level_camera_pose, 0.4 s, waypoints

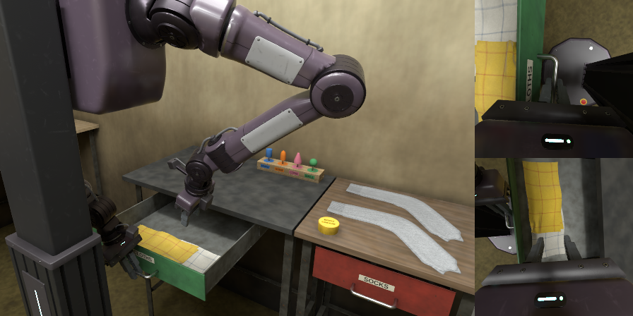R -125 489 819, -22 91 36, 51 -21 84, 40. L -278 637 761, 36 93 1, -50 20 -84, 10. Base. Camera 1327, 0 36 93, 100 -1 0
R469622455478591536551479584040 L431659440536593501450520416010 B500500500

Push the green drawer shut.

L448659470557574535460563434000
